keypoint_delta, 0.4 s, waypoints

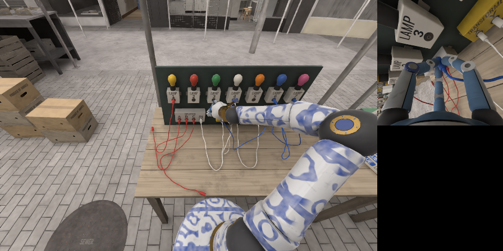R 138 523 639, -18 54 82, 8 84 -54, 10, tips 0 -11 146, 13 4 146, -14 4 147. Base. Head 0 46. Camera 775, 0 72 70, 100 0 0

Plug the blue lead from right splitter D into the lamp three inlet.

R494483503542507499536490510t500501499i494500498m508499497 B500500500 E499500
